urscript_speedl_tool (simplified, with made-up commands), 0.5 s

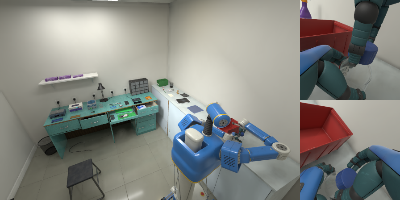R 928 1004 1057, 0 100 -1, 79 1 61, 60, tips 15 9 124, 21 84 125, 4 84 126. L 929 1081 1054, 80 57 -17, -21 1 -98, 61, tips 16 -9 125, 21 -84 126, 4 -85 126. Base. Camera 2043, -2 47 88, 100 4 0

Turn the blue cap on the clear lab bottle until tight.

right: speedl(in_tool([-0.004, -0.006, 0.000, 0.00, -0.01, -1.82]), a=5)
right: rq_move(96)
right: set_thumb([0.000, 0.000, 0.000])
right: set_index([0.000, 0.000, 0.000])
right: set_middle([0.000, 0.000, 0.000])
left: speedl(in_tool([0.000, 0.001, 0.001, 0.00, 0.00, 0.00]), a=5)
left: rq_move(133)
left: set_thumb([0.000, 0.000, 0.000])
left: set_index([0.000, 0.000, 0.000])
left: set_middle([0.000, 0.000, 0.000])
set_base([0.000, 0.000, 0.000])
